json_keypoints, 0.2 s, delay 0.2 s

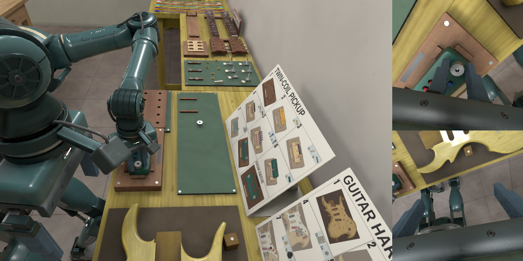R 364 -220 1163, 0 0 -100, 0 -100 0, 110. L 358 52 918, 1 0 -100, -82 -57 0, 27. Base. Camera 525 -386 1471, -2 73 -68, 100 7 5
{"right": {"points": [364.2, -219.9, 1282.8, 364.2, -154.8, 1162.8, 364.2, -284.8, 1162.8]}, "left": {"points": [356.9, 52.4, 1038.4, 338.5, 39.1, 918.3, 376.6, 65.9, 918.5]}, "base": [0.0, 0.0, 0.000]}

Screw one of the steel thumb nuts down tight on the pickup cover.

{"right": {"points": [364.5, -219.9, 1283.0, 364.4, -154.9, 1163.0, 364.4, -284.9, 1163.0]}, "left": {"points": [356.5, 52.4, 1038.9, 356.8, 29.9, 918.7, 358.9, 76.5, 919.1]}, "base": [0.0, 0.1, 0.000]}
